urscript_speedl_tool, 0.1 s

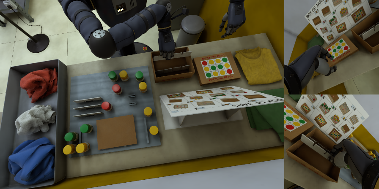R 105 623 402, 2 100 -3, 23 -3 -97, 0, tips 16 42 124, 21 56 124, 4 54 123, -10 40 66, -22 39 59. L 383 580 495, 0 100 0, -16 0 99, 13, tips 15 -27 124, 15 -66 125, 7 -44 74, -10 -40 66, -22 -39 59. Base. Camera 733, -5 96 28, 100 6 0

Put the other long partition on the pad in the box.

speedl(in_tool([-0.010, -0.011, 0.106, 0.00, 0.00, 0.00]), a=5) # right
rq_move(255) # right
set_thumb([0.000, 0.000, 0.000]) # right
set_index([0.000, 0.000, 0.000]) # right
set_middle([0.000, 0.000, 0.000]) # right
set_ring([0.000, 0.000, 0.000]) # right
set_little([0.000, 0.000, 0.000]) # right
speedl(in_tool([0.000, 0.000, 0.000, 0.00, 0.00, 0.00]), a=5) # left
rq_move(221) # left
set_thumb([0.000, 0.000, 0.000]) # left
set_index([0.000, 0.000, 0.000]) # left
set_middle([0.000, 0.000, 0.000]) # left
set_ring([0.000, 0.000, 0.000]) # left
set_little([0.000, 0.000, 0.000]) # left
set_base([0.000, 0.000, 0.00])
